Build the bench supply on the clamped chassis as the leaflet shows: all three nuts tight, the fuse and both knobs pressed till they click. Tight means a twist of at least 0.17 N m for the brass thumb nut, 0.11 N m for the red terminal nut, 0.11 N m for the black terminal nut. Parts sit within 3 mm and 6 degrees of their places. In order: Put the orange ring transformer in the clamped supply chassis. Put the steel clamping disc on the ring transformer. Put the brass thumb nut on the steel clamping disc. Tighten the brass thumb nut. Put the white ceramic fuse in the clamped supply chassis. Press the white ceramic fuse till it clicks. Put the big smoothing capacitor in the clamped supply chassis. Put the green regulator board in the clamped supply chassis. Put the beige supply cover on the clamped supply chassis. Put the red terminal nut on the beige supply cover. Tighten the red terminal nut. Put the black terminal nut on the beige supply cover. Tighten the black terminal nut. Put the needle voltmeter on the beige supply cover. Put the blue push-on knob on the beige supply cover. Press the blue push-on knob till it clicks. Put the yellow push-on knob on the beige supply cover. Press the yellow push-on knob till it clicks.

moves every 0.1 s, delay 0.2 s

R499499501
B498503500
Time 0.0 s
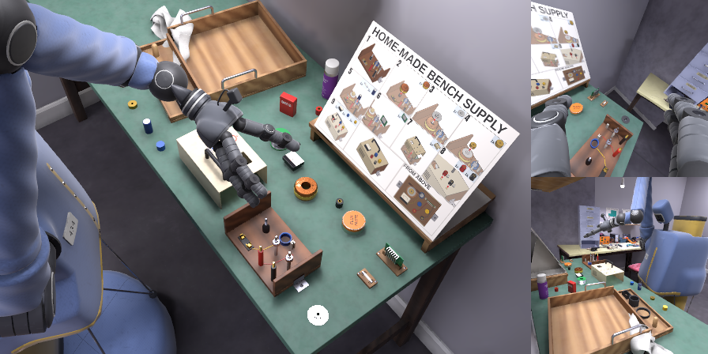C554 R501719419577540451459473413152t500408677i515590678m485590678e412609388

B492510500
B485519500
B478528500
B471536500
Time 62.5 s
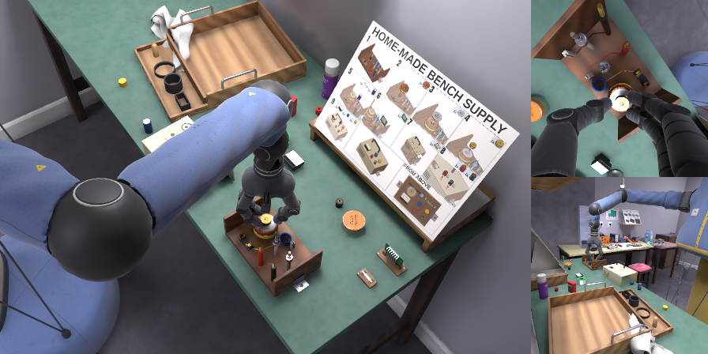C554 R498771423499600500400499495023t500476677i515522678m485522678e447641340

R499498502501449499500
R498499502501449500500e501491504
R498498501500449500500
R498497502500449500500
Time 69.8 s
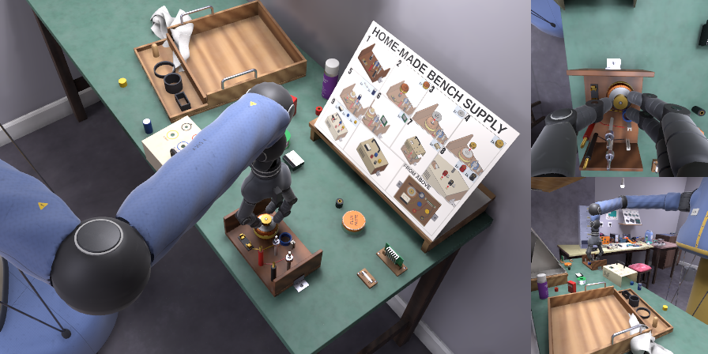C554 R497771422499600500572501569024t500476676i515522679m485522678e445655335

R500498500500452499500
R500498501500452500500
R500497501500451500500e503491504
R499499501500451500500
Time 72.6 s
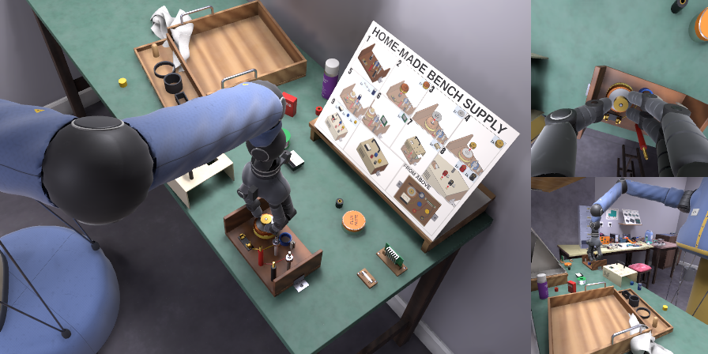C554 R497773423499600500579501439024t500476676i515522679m485522678e449626347

hold
R499499502t500504500i500495499m500496500
Rt500505500i500494499m500495500
R499498501500501499500i500494500
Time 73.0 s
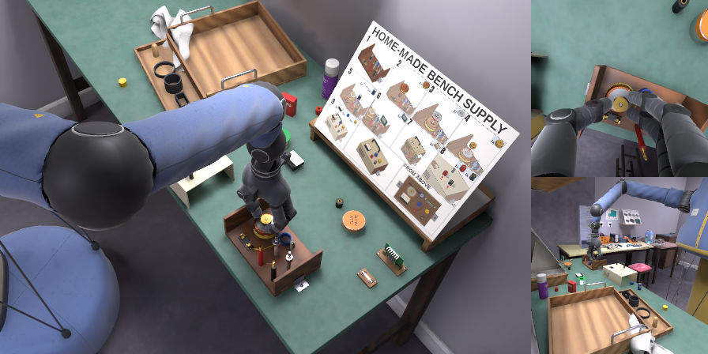C554 R497773423499600500579501438023t500477676i515522678m485522678e449626347

R499498501t500499500i500495500m500495500
R499498501500502500500t500502499i500499499m500499499
R499499501500503500500t500506498i500498499m500497499
R499499501500508500500t500508497i500497498m500496498
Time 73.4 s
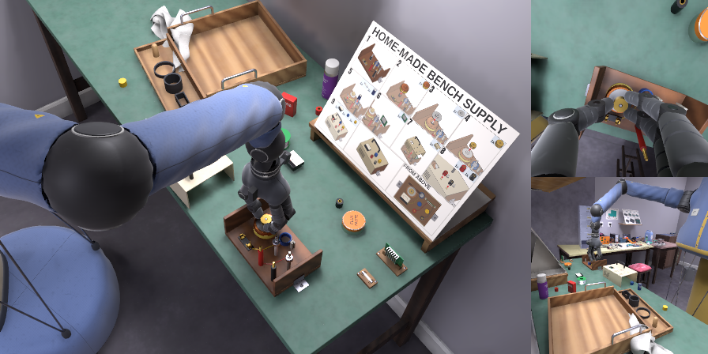C554 R497773423499600500578500437017t500478677i515517678m485518678e449626347

R499498501500516500500
R500498501500531500500t500507498i500495498m500495498
R501498501500544500500
R501498501500550500500t500507498
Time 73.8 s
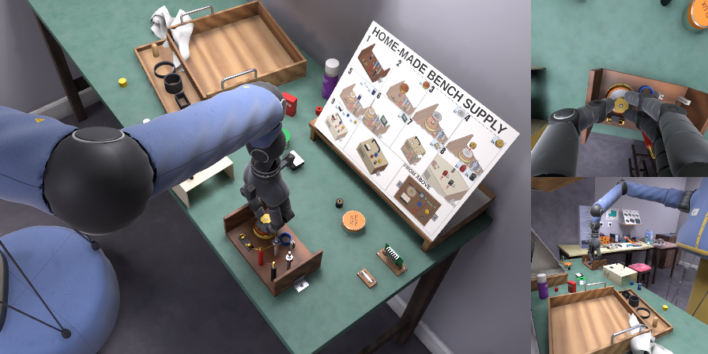C554 R497773424499600500560501420015t500480676i515517677m485518678e449629346

R501498501499551500500e500513495
R500498501499551500500
R500498501499551499500
R501498501500551499500
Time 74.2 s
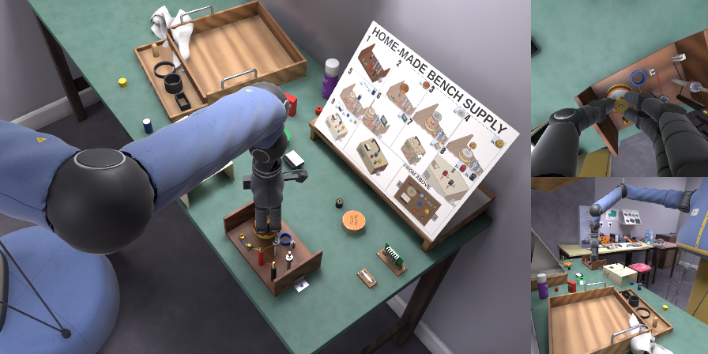C554 R498773424499600500490500401014t500481676i515516677m485518678e449635343

R501498500500551500500e499514494
R500498500500551500500
R500498500500551500500m500493498e499511496
R500498500500551500500
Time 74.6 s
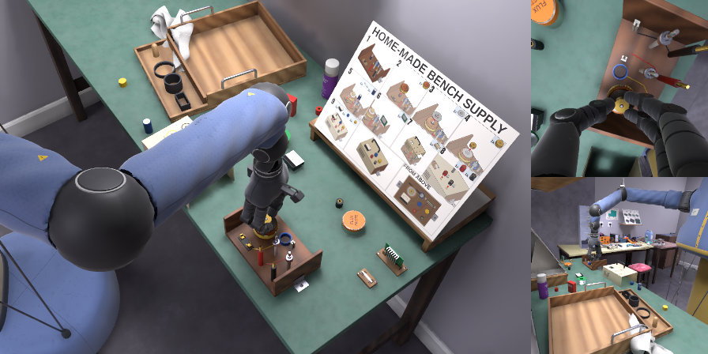C554 R498773424499600500425499434014t500481676i515517677m485519678e448641341

R500498500499551500500
R499498500499551500500
R499498500500551500500e499510497
R499498500500550500500
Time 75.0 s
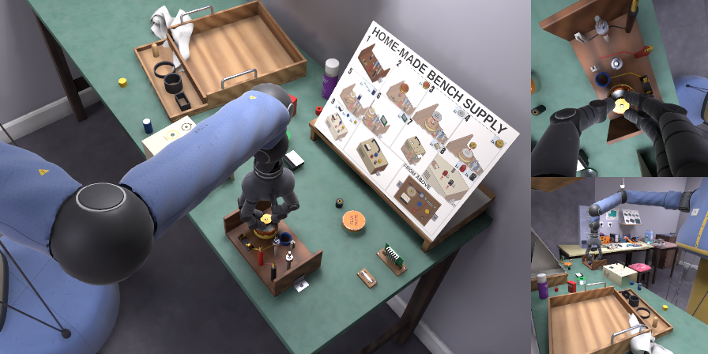C554 R498773423499600500400499503014t500482676i515518678m485518678e447646339

R499498500500549500500
R499499501500549500500
R499499501499549499500
R498498501499549500500e500508498
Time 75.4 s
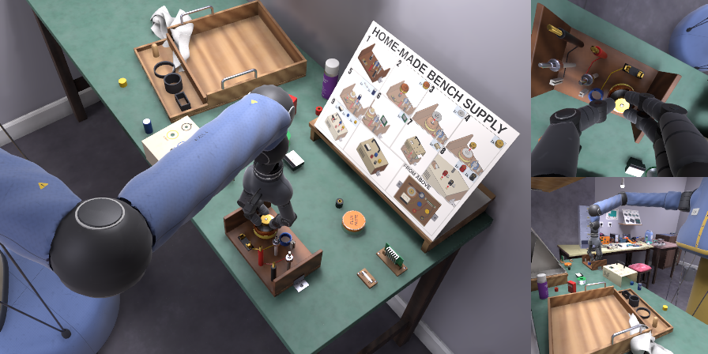C554 R498773422499600500427499568014t500482676i515518678m485518678e446650336

R498498501500549500500
R499498501500549500500
R499498502500549500500e500510498
R499499502499549500500
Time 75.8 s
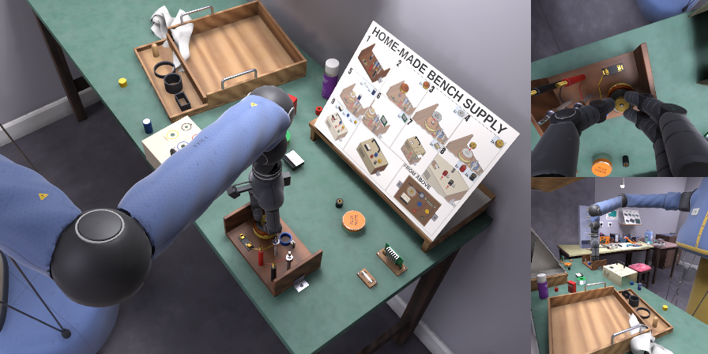C554 R497773422499600500490500600013t500481676i515517678m485517678e445654335

R499498502499549500500
R499498502500549499500
R499498501500549499500m500497499e500507499
R499498501500549500500
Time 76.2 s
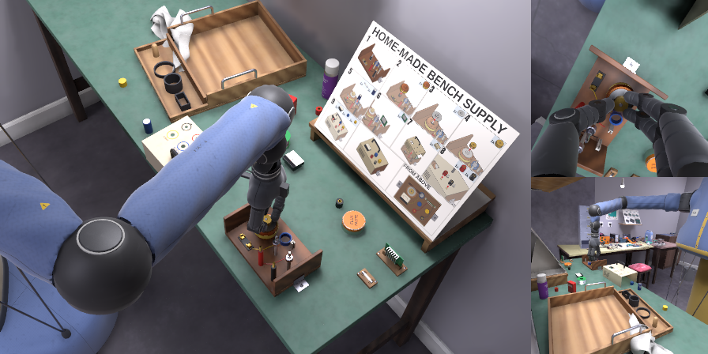C554 R497773423499600500550501586014t500480677i515516677m485516677e445657335

R499498502500549500500
R500498502500549500500e500508501
R500499502500549500500
R500498502500540499500
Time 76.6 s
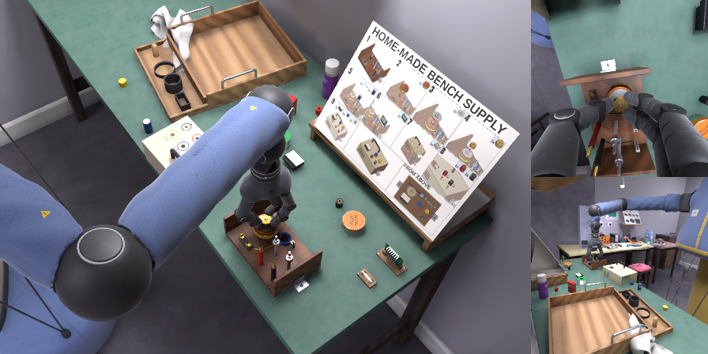C554 R497773423499600500597501523014t500480677i515516677m485516678e445661334

R499499501500521499500
R499499501500506500500
hold
Rt500509496i500498499
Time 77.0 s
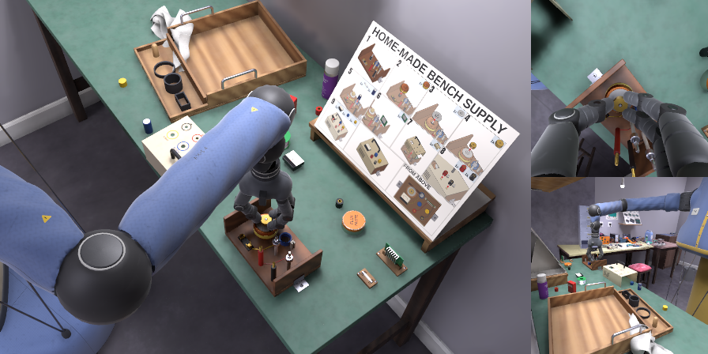C554 R497773423499600500599501487014t500479677i515516677m485516677e445662334

Rt500505498m500499499e501498501
R499498501t500501500i500499500m500499500e502493502
Rt500498500i500501500m500501500e502491502
R499496501500498500500t500497500i500503500m500503500e500490500
